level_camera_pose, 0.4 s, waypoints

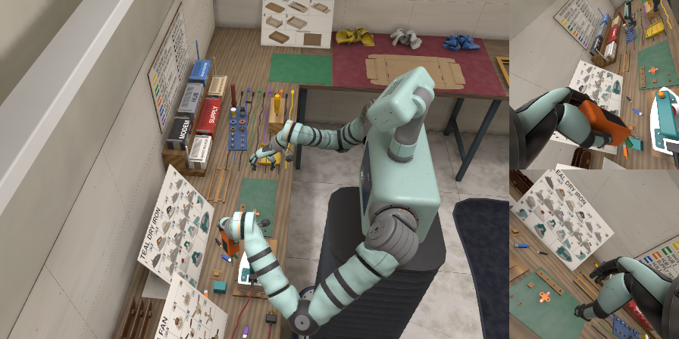R 16 1216 1118, -1 100 -1, -99 -1 12, 52, tips 12 7 105, 20 71 106, 5 71 105. L -95 1171 779, -1 100 -1, 63 -1 -77, 36, tips 13 -11 105, 21 -60 105, 5 -60 106. Base. Camera 1487, -1 74 67, 100 1 0
R504804529499600499401499512052t500500500i500500500m500500500 L476793445499600499563499423036t500500500i500500500m500500500 B500500500

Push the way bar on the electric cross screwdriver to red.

R504804530500600500401500511052t499499500 L479793438500600499586500449022t502472493i499513496m499513495
